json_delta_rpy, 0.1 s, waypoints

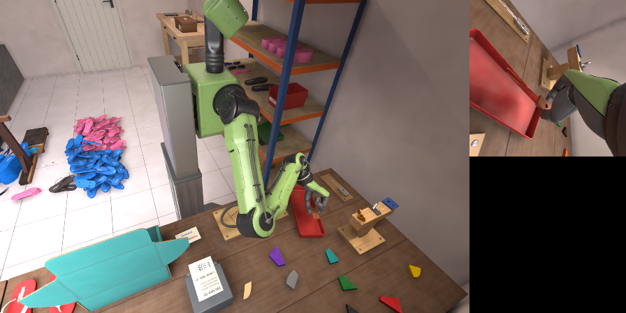R 309 -403 94, -22 -43 -87, 90 -43 -1, 10, tips 15 29 124, 15 63 125, 7 45 63, -10 43 56. Base. Camera -225 -742 831, 34 67 -66, 91 -41 4

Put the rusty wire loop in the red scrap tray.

{"arm": {"position": {"x": -11.3, "y": -4.9, "z": -62.8}, "rotation": {"roll": 6.8, "pitch": -2.6, "yaw": -1.3}, "grip": 0.00, "thumb": {"thumb_x": 0.6, "thumb_y": 14.4, "thumb_z": -4.1}, "index": {"index_x": 2.0, "index_y": -13.7, "index_z": -4.2}, "middle": {"middle_x": 0.0, "middle_y": 0.1, "middle_z": 0.0}, "ring": {"ring_x": 0.0, "ring_y": -0.9, "ring_z": -0.1}}}
